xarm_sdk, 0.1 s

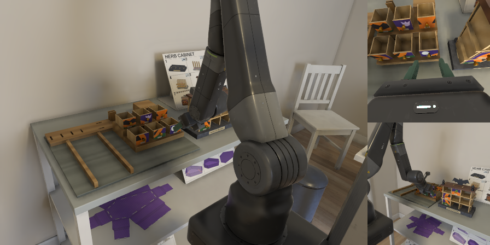R 507 -123 82, 71 0 -71, 0 -100 0, 52. Base. Camera -162 448 547, 68 -58 -45, -62 -78 7
arm.set_servo_cartesian([507.1, -122.9, 82.3, -179.8, -45.0, -0.4])
arm.set_gripper_position(403)
base.move(0.0, 0.0, 0.0)

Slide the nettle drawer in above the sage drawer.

arm.set_servo_cartesian([510.6, -123.8, 78.8, -179.7, -45.0, -0.4])
arm.set_gripper_position(171)
base.move(0.0, -0.2, 0.0)
